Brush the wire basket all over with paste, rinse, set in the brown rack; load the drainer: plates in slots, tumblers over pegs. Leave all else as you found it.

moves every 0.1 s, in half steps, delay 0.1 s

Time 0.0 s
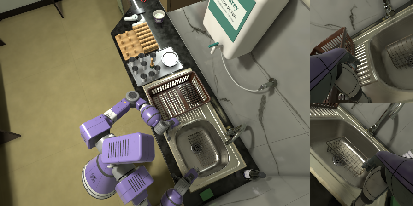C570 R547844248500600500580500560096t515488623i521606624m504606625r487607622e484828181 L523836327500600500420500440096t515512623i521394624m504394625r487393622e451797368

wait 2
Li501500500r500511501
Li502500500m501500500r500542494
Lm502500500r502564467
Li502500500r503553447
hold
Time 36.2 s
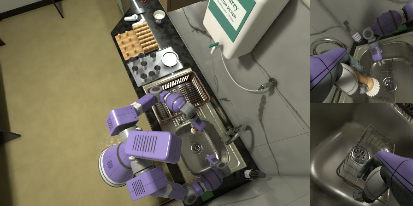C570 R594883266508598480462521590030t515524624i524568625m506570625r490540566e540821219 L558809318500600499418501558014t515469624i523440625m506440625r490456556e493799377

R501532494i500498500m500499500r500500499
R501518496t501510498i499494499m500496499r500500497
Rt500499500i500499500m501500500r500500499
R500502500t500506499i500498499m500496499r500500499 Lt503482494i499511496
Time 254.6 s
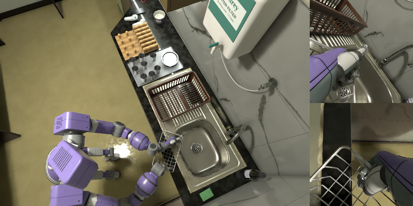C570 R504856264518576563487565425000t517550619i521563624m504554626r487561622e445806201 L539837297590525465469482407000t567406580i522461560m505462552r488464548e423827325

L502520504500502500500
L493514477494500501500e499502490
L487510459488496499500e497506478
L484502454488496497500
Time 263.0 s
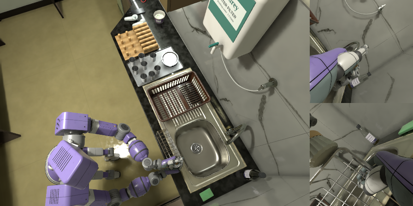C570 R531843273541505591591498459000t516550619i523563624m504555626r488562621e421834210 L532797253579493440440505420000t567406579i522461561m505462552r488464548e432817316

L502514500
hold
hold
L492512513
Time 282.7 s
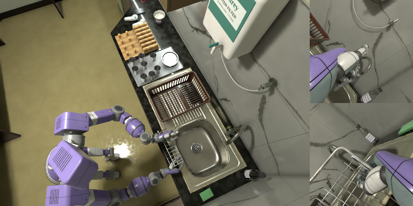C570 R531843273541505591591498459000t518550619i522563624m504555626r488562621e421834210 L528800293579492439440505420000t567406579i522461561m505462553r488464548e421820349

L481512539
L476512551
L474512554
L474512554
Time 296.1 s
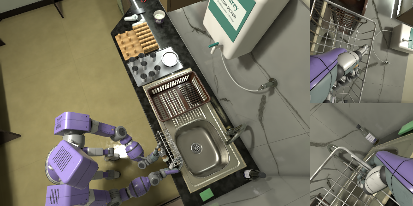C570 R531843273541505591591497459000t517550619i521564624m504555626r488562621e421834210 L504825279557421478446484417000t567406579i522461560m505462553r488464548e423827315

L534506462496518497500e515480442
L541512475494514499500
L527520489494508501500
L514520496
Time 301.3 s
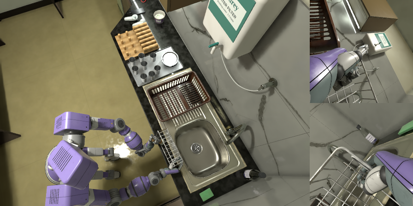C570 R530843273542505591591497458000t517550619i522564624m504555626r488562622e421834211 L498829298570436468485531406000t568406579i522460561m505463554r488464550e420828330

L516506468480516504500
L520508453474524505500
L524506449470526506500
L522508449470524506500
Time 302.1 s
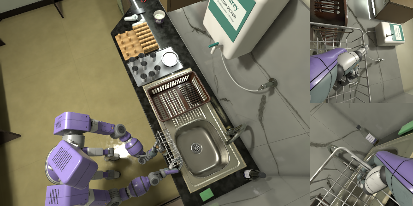C570 R530843273542505591591497458000t517550619i522564624m504555626r488562622e421835211 L504828285566431468464508407000t568406579i522461560m505462554r488464550e422828319

L474512552522476499500
L473512558526474499500
L475514558528476499500
L478514551526478499500
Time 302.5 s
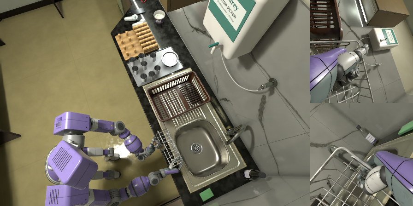C570 R530843273542505591591497458000t517550619i522564624m504555626r488562622e421835211 L499828294570435469479522405000t568406579i522461560m505463554r488465550e419830328

L485514538520482500500
L499510508504496501500
L514508482490510503500
L520508469484516504500
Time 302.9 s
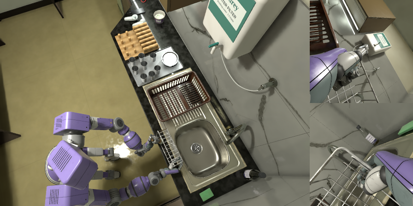C570 R530843273542505591591497458000t517551619i522564624m504555626r488562622e421835211 L498829297572438469485529406000t568406579i522461560m505462553r488464549e419830330

L520508469482516502500
L514508480486510500500
hold
hold
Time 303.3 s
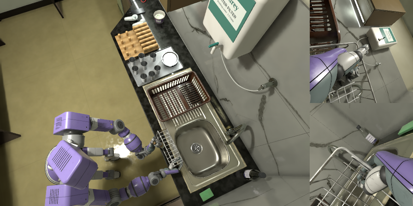C570 R530843273542505591591497458000t517551619i522564624m504555626r488562622e421835211 L501828291571437468476522405000t568407579i522461560m505462553r488464549e420830326

hold
L498498500500500498500
Rt502511495r501493498 L499486492504500498500
L499474478514502498500
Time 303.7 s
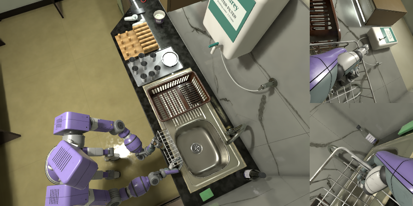C570 R530843273542505591591497458000t517550619i522564624m504555626r488562622e421835210 L501828291571437467476522405000t568406579i522461560m505462553r488464549e420830327

L505472461526502501500
L518490449535504504500
L535506439537504506500
L550518435535506510500
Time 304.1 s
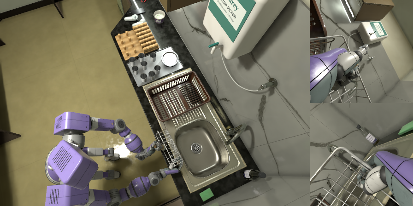C570 R530843273541505591591497459000t517550619i522564624m504555626r488562622e421834210 L504825281571446454473540412000t568406579i522461560m505463553r488464549e423827325

L559520440534506512500
L549528458525504509500
L532532478515502506500
L515526492
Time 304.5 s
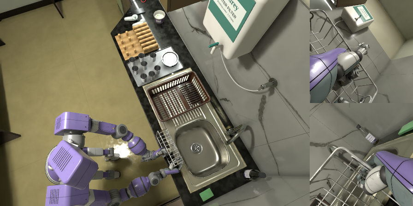C570 R531843273541505591591498459000t517550619i522564624m504555626r488562622e421834210 L515830270572461442468556423000t568406579i522461560m505463553r488464549e426824312

L506518499
hold
hold
hold
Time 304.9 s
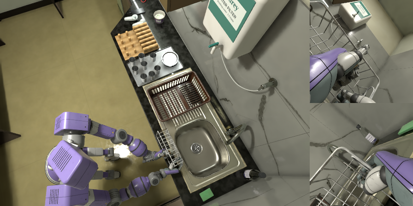C570 R531843273541505591591498459000t517550619i522564624m504555626r488562622e421834210 L516833269572464441467557425000t568407579i522461560m505462553r488464549e426824309

hold
L490508517496496499500
L484508532495488495500
L482508547495482493500
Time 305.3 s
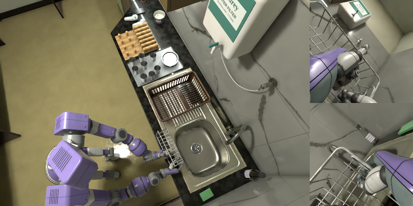C570 R531843273541505591591498459000t517550619i522564624m504555626r488562622e421834210 L516833270574465442469558425000t568407579i522461560m505462553r488464549e426825312

L479508557497478492500
L478510563499478494500
L477508559499478494500e492508531
L479510561499476494500
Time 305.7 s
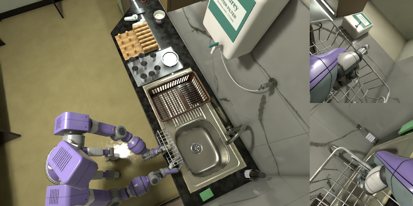C570 R530843274541505591591498459000t517550619i522564624m504555626r488562622e421834211 L512832280579460454483558421000t568406579i522460561m505462554r488464550e424826317

L479508557499478494500
Rt501512494r502493497 L479510561500476496500
L479508557499478494500
L485496542500484496500
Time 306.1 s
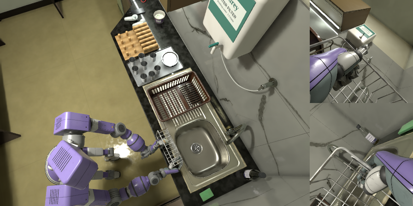C570 R530843274542505591591498458000t517550619i522564624m504555626r488562622e421834211 L509832291584457467499559419000t568406579i522461560m505462554r488464550e422828322

L490486519
R502498498 L505482477498512502500
L521488439499528506500
L528494420499534508500e521484471
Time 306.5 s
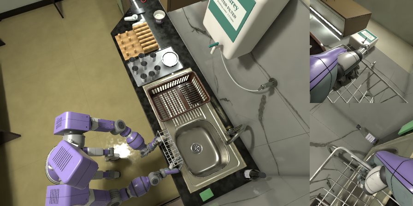C570 R531842273541505591591498459000t517550619i522564624m504555626r488562622e421834210 L509830291584457466497558419000t568406579i522461560m505463553r488464549e422827324

L530498416499536510500e522482465
L529502422499534510500e517484462
L525506428501532508500
L517518458501520506500
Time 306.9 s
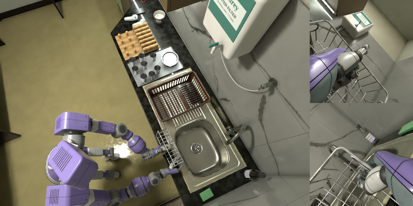C570 R531843273541505591591498459000t517550619i522564624m504555626r488562622e421834210 L514830273575462446472557422000t568406579i522461560m505463553r488464549e426824315

L506526487
L496520515500494500500
L488510536500484498500
L482508553500480496500
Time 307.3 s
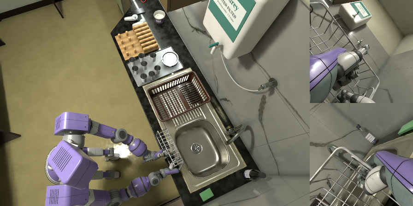C570 R530843273541505591591498459000t517550619i522564624m504555626r488562622e421834211 L515833270573463443470557424000t568407579i522461560m505463553r488464549e426824311

L479510559499476494500
L479512561499476494500
L479508559499476494500
L480512563500476496500
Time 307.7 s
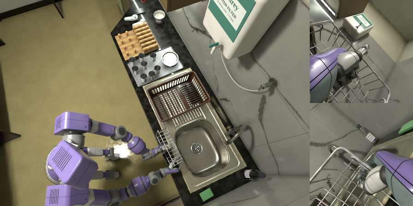C570 R530843274542505591591498458000t517550619i522564624m504555626r488562622e421834211 L512832281580459455485558420000t568407579i522461560m505462554r488464550e423827318

L479508559499476494500e493506523
L479512561501476494500
L480506553499480494500
L486496536
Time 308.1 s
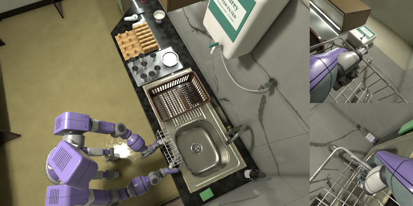C570 R530843274542505591591498458000t517550619i522564624m504555626r488562622e421835211 L508832292584456468500559419000t568406579i522460561m505462554r488464550e422828322

L497482504500500500500
L512480464500516504500
L522490431499528508500
L526498420499534510500
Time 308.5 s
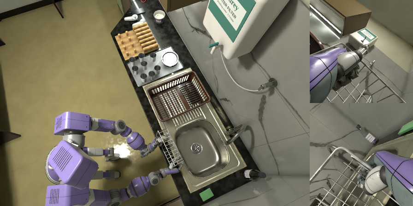C570 R531843273542505591591498459000t517550619i522564624m504555626r488562622e421834210 L509830289583458464495558419000t568407579i522461560m505463553r488464549e423827324

L529500422499534510500
L525510439501528508500
L515520462500518504500
L505520489500506502500
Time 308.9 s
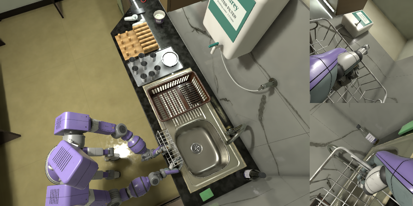C570 R531843273541505591591498459000t517550619i522564624m504555626r488562622e421834210 L514831274576462447474557422000t568407579i522461560m505463553r488464549e425825315

L496514513500494500500
L488512536500486498500e495504511
L484512550500480496500e495506521
L481508557499478494500
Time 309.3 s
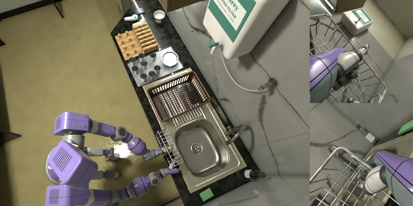C570 R530843273541505591591498459000t517550619i522564624m504555626r488562622e421834211 L513833277577462450478558422000t568407579i522461560m505462553r488464550e425825316

L478510563499476494500
L477512561499476494500
L479510559499476494500
L479512559501476494500
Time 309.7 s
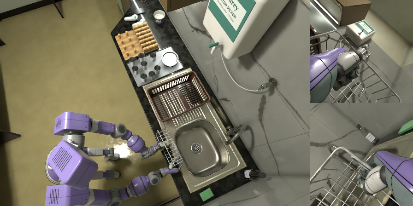C570 R530843274542505591591498458000t517550619i522564624m504555626r488562622e421835211 L510832288583458463493558419000t568407579i522460560m505462554r488464550e423828321

L482506553499480494500
L491496527500492500500
L501480488498506502500
L515482456499520504500e513486504
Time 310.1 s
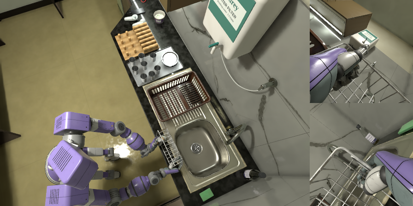C570 R531843273542505591591498458000t517550619i522564624m504555626r488562622e421834210 L508831294585457470501558419000t568407579i522461560m505463553r488464549e422828325

Ri499485494r501494498 L522494435501528508500
L518512451501520506500
L510524481500508504500
L497520508500498500500
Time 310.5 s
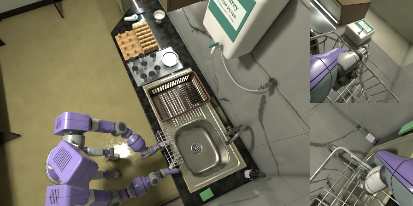C570 R531843273541505591591498459000t517550619i523564624m504555626r488562622e421834210 L511832283581460458487558420000t568407579i522461560m505463553r488464549e424826319

L490512529500488498500
L484512548499482494500
L481512557499480494500
L480508551499480492500
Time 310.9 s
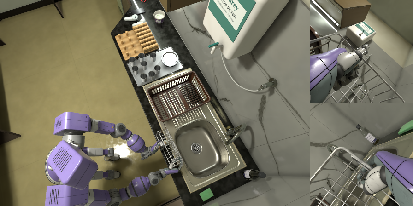C570 R530843273541505591591498459000t517550619i522563624m504555626r488562622e421834211 L510833289583458464495559419000t568407579i522460560m505462554r488464550e423828321

L482510549499482494500
L488512534500488498500
hold
hold
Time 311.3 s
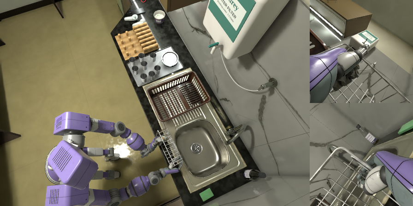C570 R530843274542505591591498458000t517550619i522563624m504555626r488562622e421835211 L507832295585455473504558419000t568407579i522460560m505462554r488464550e422828323

hold
L499500504502498500500
L501490496506498499500
L510486481516494498500
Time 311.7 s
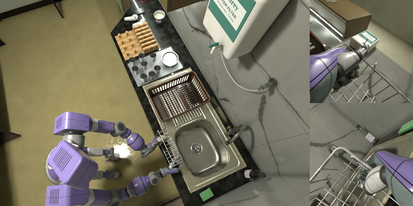C570 R531843273542505591591498458000t517550619i523564624m504555626r488562622e421834211 L508832295586456473505560420000t568407579i522461560m505463553r488464549e422828323

L518484466526490497500
L519496459530488500500
L519508461533486506500
L516516468534486512500
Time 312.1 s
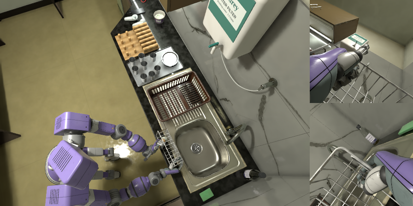C570 R531843273541505591591498459000t517550619i523564624m504555626r488562622e421834210 L512831287588462471511575435000t568407579i522461560m505463553r488464549e424826315

L513520472534484516500e505496507
L509524479532484518500
L508524483531486520500
R500500500500500500500 L506526485531488522500
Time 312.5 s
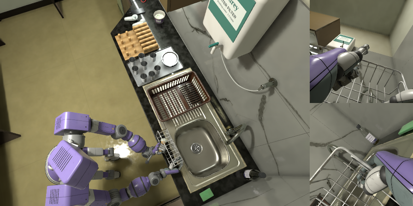C570 R531843273541505591591498459000t517550619i523564624m504555626r488562622e421834210 L514836282595481475506590456000t568407579i522461560m505463553r488464549e424826319

L505526489529488523500
L503526494529488525500
L503524496529490525500
L502522500529490525500
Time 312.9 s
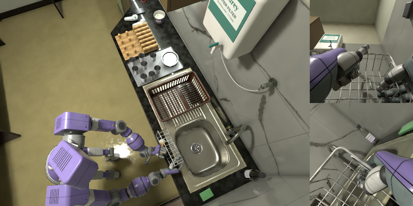C570 R531843273541505591591498459000t517550619i523564624m504555626r488562622e421834210 L516843281598503482493597477000t568407579i522461560m505463553r488464549e423827328

L500522502527492527500e496492547
L499518506528492529500
L501516510528494529500
L500514514528496529500
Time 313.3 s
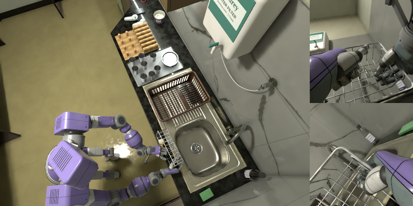C570 R531843273541505591591498459000t517550619i523564624m504555626r488562622e421834210 L516848282596526491474596496000t568407579i522461560m505463553r488464549e422825337

Rt502511495i498485495 L498510516526496529500
L498506520526498529500
L499502522526500531500e502472548
L497498527526502531500e504464552
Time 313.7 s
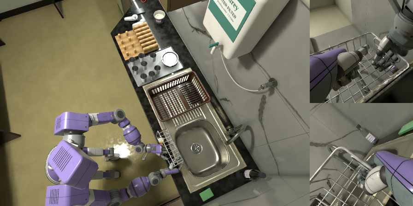C570 R531843273541505591591497459000t517550619i522564624m504555626r488562622e421834210 L515850287588547499453587514000t568407579i522461560m505463553r488464549e421821348

L497496529524504531500
L496492535522506532500
L497486539522506530500
L490490537517504524500
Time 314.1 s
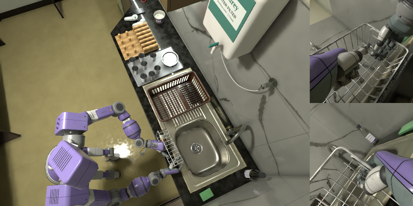C570 R531843273541505591591497459000t517550619i522564624m504555626r488562622e421834210 L514849294576565506436571530000t568407579i522461560m505463553r488464549e421812359

L489492538510504515500
L492496529505502507500
L494500519
L498500514
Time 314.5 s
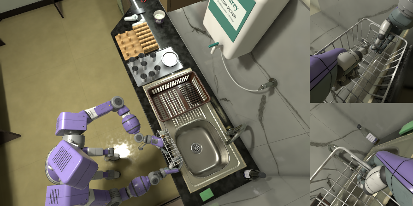C570 R530842274541505591591497459000t517550619i522563624m504555626r488561622e421834211 L512849299571570508432564535000t568407579i522461560m505463553r488464549e420808364

hold
hold
hold
L500506504486498498500
L500512498473498497500
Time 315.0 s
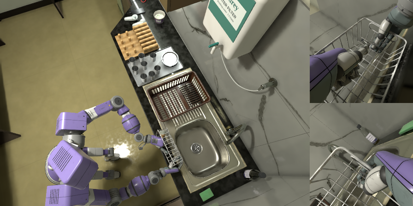C570 R530842274542505591591497458000t517550619i522563624m504555626r488561622e421834211 L512849300571570508432564535000t568407579i522461560m505462553r488464549e420808364

L497520494464498498500
L497526494459498497500
L499532492455498495500
L499532492455498493500e478538483
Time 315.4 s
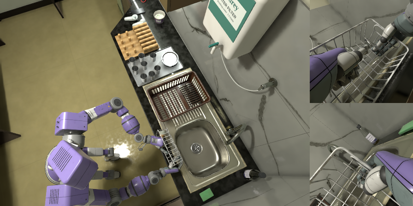C570 R530843274542506590591497458000t517550619i522563624m504555626r488561622e421835211 L511852296571570492432571517000t568407579i522461560m505462553r488464549e416815362

L499530490459500495500
L501522490467500496500
L506510485486500498500
L510496483504500500500
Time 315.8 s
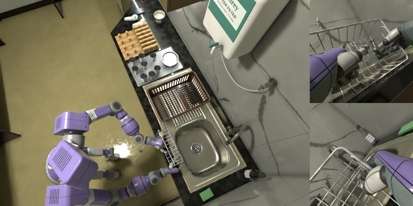C570 R531843274543505590590497457000t517550619i522564624m504555626r488561622e421835211 L511857293573565477433575499000t568407579i522461560m505462553r488464548e414820358

L509482489522502499500
L504476503532502502500
L502472514537500504500
L500472516539500503500
